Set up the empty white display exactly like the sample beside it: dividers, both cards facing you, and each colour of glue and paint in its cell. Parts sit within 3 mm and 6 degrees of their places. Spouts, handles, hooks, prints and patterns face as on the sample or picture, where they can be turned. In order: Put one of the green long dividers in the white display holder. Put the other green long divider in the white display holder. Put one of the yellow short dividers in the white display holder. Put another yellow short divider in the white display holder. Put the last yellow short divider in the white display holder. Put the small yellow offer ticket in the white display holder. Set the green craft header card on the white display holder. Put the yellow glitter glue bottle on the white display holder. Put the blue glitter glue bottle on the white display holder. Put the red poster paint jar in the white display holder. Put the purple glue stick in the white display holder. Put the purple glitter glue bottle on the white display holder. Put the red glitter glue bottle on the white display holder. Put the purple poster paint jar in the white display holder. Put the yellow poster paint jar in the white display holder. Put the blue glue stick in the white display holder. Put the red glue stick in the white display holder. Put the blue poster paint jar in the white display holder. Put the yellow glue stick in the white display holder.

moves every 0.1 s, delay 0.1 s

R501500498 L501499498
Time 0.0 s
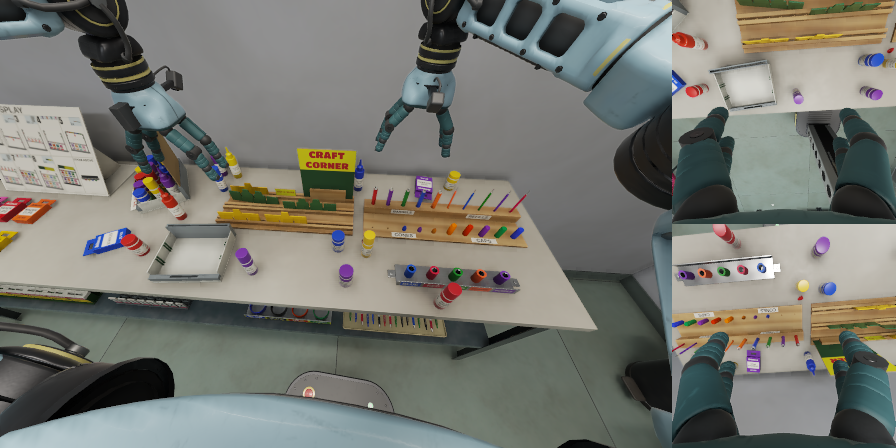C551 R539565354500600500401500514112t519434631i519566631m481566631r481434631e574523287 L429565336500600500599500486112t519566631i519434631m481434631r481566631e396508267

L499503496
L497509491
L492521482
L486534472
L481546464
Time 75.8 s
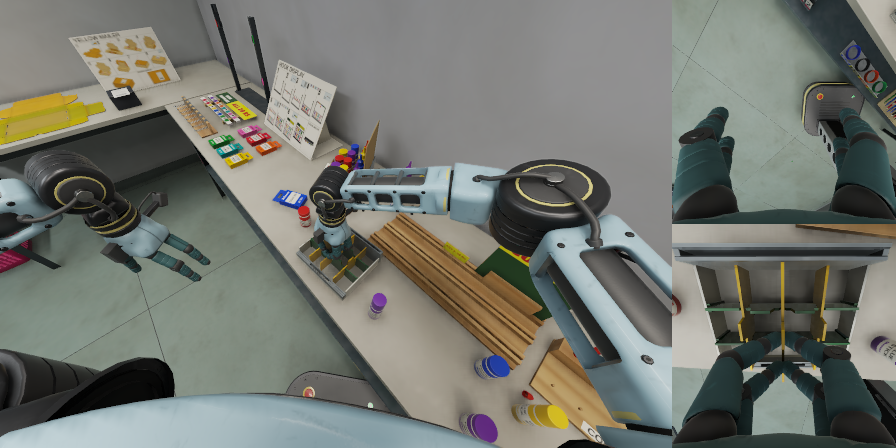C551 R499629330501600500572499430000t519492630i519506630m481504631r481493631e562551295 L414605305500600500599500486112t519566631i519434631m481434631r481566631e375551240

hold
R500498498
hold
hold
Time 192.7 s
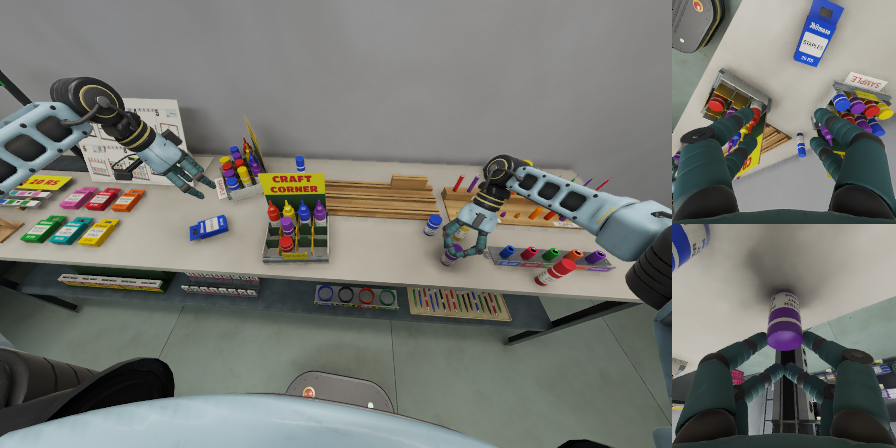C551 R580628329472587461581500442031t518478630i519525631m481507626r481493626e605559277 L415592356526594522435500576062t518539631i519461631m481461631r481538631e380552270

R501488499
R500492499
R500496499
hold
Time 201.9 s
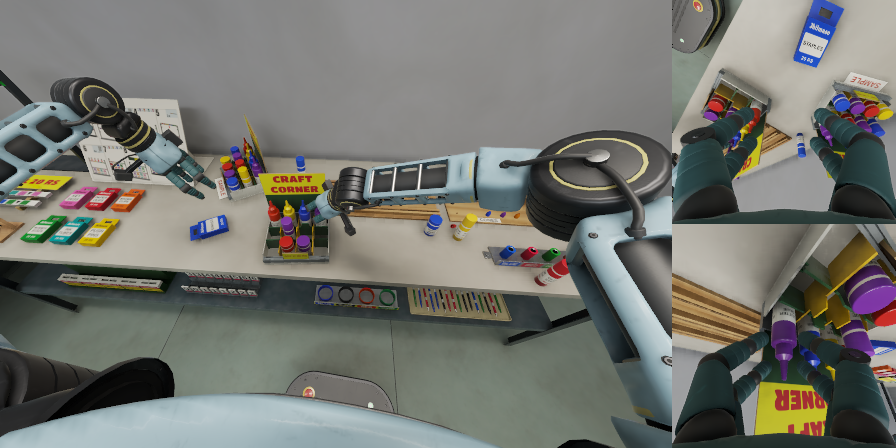C551 R491621358467581549417500444028t519477631i519522631m481522631r481478631e567542294 L415592356526594523435500576062t518539631i519461631m481461631r481538631e380552270

Rt500498501m500504501r500496501
Rt500496501m500506502r500493502
Rr500497501
Rm500501501
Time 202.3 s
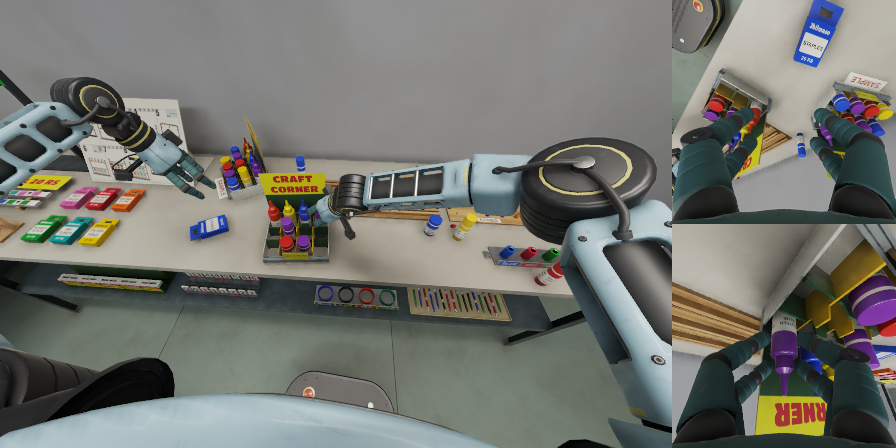C551 R491624358467581549417501444027t519478631i519521631m481522630r481478631e567544294 L415592356526594523435500576062t518539631i519461631m481461631r481538631e380552270

hold
Rt500505500i500496500m500495500r500505500
R500500499500500501500
R500501499t500505500i500496500m500495500
Rt500505500i500496500m500495500r500505500
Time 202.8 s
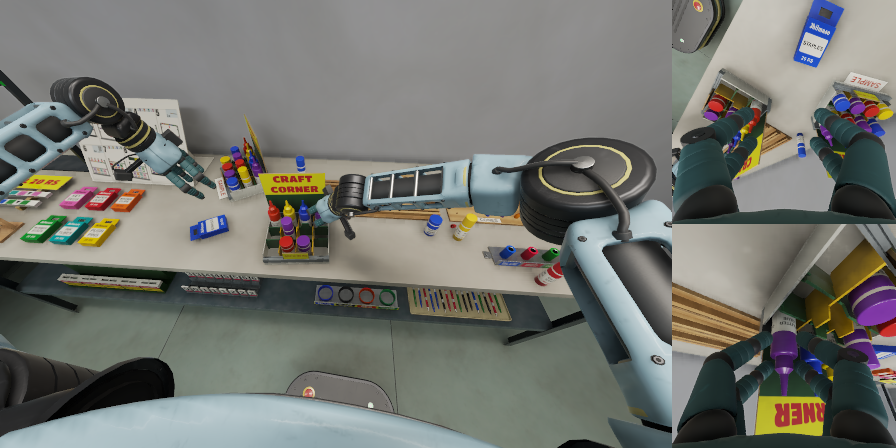C551 R491624358467581549417500444022t519482631i519520631m481519631r481481631e567544294 L415592356526594523435500576062t518539631i519461631m481461631r481538631e380552270

Rt500505500i500496500m500495500
Rt500505500i500496500m500500499r500499500
Rt500505500i500496500m500500499r500499500
Rt500505500i500496500
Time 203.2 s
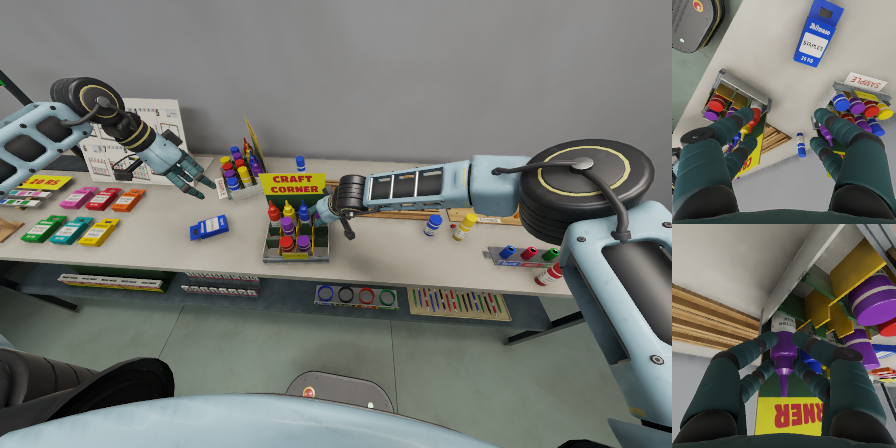C551 R491624358467581549417500444012t519487631i519515631m481518631r481481631e567544294 L415592356526594523435500576062t518539631i519461631m481461631r481538631e380552270

Rt500505500i500496500
R501500498t500505500i500496500m500501500
Rt500505500i500496500
Rt500503500i500496500
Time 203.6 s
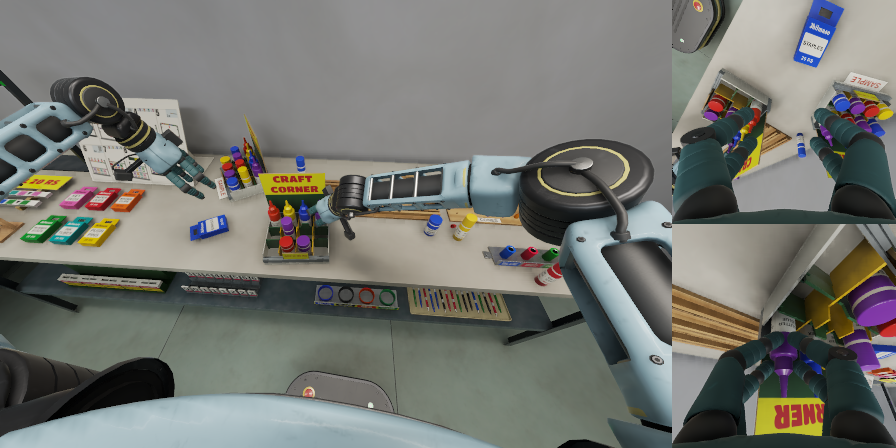C551 R491624358467581549417500444001t519494631i519511631m481518631r481481631e567544294 L416592356526594523435500576062t518539631i519461631m481461631r481538631e380552270

Ri500496500
Ri500495500
Ri500499499r500502499
R501497499t500504498i500495498m500495499r500506498
R501494499t500505498r500506498
